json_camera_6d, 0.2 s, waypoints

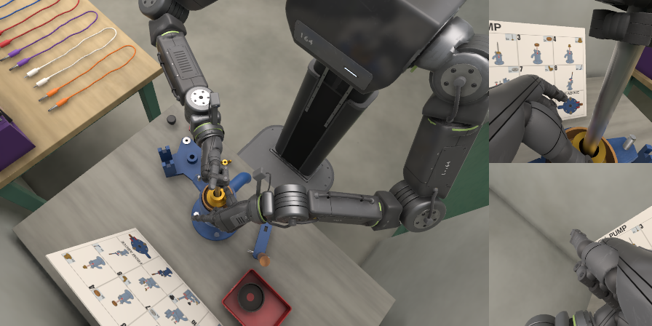R -8 42 620, 81 55 -17, -57 73 -37, 0, tips 46 84 66, 19 38 45, 4 38 44, -11 36 40, -24 32 46. L -81 96 758, -60 -24 76, 68 -65 33, 62, tips 12 12 102, 12 -89 104, 5 -36 62, -8 -34 56, -18 -33 50. Base. Camera 962, 9 -38 -92
{"right": {"position": [-0.008, 0.042, 0.620], "rotation": [0.079, -0.403, -0.912, -0.575, 0.729, -0.372], "gripper": 0.000, "thumb": [0.046, 0.084, 0.066], "index": [0.019, 0.038, 0.045], "middle": [0.004, 0.038, 0.044], "ring": [-0.011, 0.036, 0.040], "little": [-0.024, 0.032, 0.046]}, "left": {"position": [-0.081, 0.096, 0.758], "rotation": [-0.419, -0.720, -0.554, 0.683, -0.651, 0.331], "gripper": 0.062, "thumb": [0.012, 0.012, 0.102], "index": [0.012, -0.089, 0.104], "middle": [0.005, -0.036, 0.062], "ring": [-0.008, -0.034, 0.056], "little": [-0.018, -0.033, 0.050]}, "base": [0.000, 0.000, 0.000]}

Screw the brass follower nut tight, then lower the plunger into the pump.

{"right": {"position": [-0.007, 0.042, 0.621], "rotation": [0.094, -0.377, -0.922, -0.580, 0.732, -0.358], "gripper": 0.000, "thumb": [0.046, 0.084, 0.066], "index": [0.019, 0.042, 0.047], "middle": [0.004, 0.041, 0.044], "ring": [-0.011, 0.038, 0.038], "little": [-0.024, 0.032, 0.044]}, "left": {"position": [-0.084, 0.115, 0.749], "rotation": [-0.418, -0.720, -0.554, 0.683, -0.651, 0.331], "gripper": 0.051, "thumb": [0.013, 0.008, 0.104], "index": [0.013, -0.089, 0.104], "middle": [0.005, -0.036, 0.062], "ring": [-0.008, -0.034, 0.056], "little": [-0.018, -0.033, 0.050]}, "base": [-0.001, 0.000, -0.001]}
